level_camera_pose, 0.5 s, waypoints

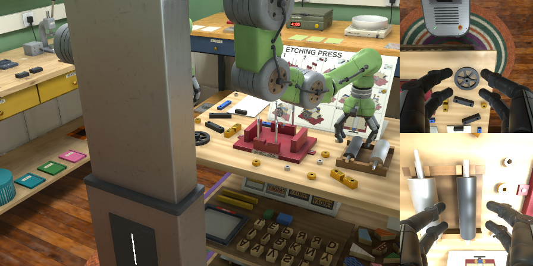R 474 647 1260, 0 100 0, -87 0 49, 65, tips 18 -40 147, 18 40 147, -18 40 147, -18 -40 147. L -81 538 1363, 0 100 0, -83 0 55, 44, tips 18 30 146, 18 -30 146, -18 -30 146, -18 29 146. Base. Camera 715, -2 43 90, 100 4 0
R618662565500600500413500549065t500500500i500500500m500500500r500500500 L480635591500600500417500555044t500500500i500500500m500500500r500500500 B500500500

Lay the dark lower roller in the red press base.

R618666565500600500413500549055t500505500i500495500m500495500r500505500 Lt500500499r500501500
